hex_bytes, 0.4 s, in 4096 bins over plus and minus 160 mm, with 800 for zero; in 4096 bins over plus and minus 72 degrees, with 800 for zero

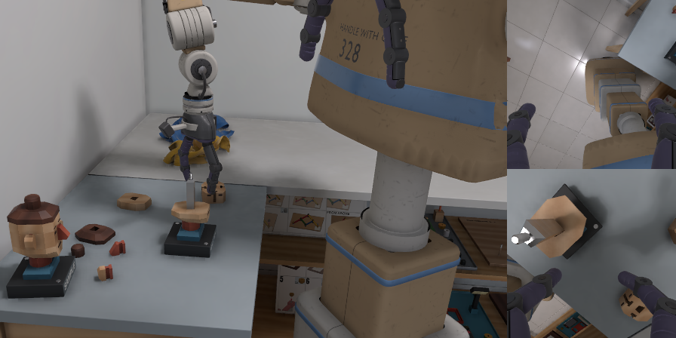R -97 406 932, 1 100 -1, -65 1 76, 65, tips 0 -43 146, 0 39 146. L 100 81 515, 0 100 0, -46 0 89, 126, tips 0 75 146, 0 -74 147. Base. Camera 1299, 2 37 93, 100 -4 0

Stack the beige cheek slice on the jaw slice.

592A998127F9806C8970B8007EE80180084C8067FF8057FF800800800000800800800800800800800800800
